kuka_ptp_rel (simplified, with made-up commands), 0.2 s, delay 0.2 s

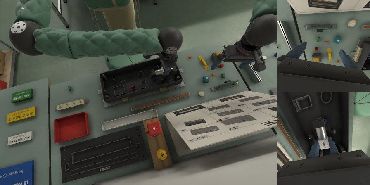R joints 89 -2 -94 90 -91 86 -12, 639 321 58, 0 0 -100, -97 -23 0, 29. L joints 115 80 -118 107 93 -85 24, 665 594 103, 0 0 -100, -3 -100 0, 110. Torso joints 568. Camera 976 240 665, -34 -7 -94, 1 100 -8

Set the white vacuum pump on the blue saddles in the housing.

R: PTP_REL {A1 -0.39, A2 0.04, A3 -0.40, A4 0.05, A5 -0.40, A6 -0.38, A7 0.06}
R: GRIP(0.0)
